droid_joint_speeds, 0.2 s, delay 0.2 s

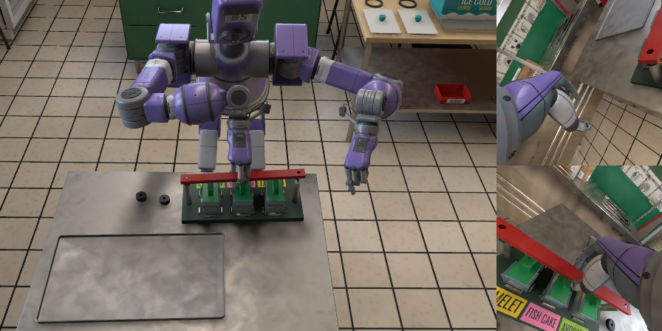R joints 129 18 -81 112 62 -99 87, 495 36 962, -1 -2 -100, 100 4 -1, 24, tips 14 26 124, 24 64 125, 6 65 125, -10 43 56. L joints 101 70 -43 105 76 -80 -4, 551 349 993, 12 22 -97, -88 48 -1, 35, tips 15 -12 125, 15 -81 125, 6 -43 74, -10 -40 66. Torso joints 316. Base. Camera 1535 15 2019, -71 2 -70, 1 100 3

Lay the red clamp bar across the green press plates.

[-0.04, 0.03, 0.00, 0.02, -0.01, 0.04, 0.01, 0.90, 0.000, 0.000, 0.000, 0.000, 0.000, 0.000, 0.000, 0.000, 0.000, 0.000, 0.000, 0.000, 0.00, 0.00, 0.00, 0.00, 0.00, 0.00, 0.00, 0.64, 0.000, 0.000, 0.000, 0.000, 0.000, 0.000, 0.000, 0.000, 0.000, 0.000, 0.000, 0.000, 0.000, 0.000, 0.000, 0.00]
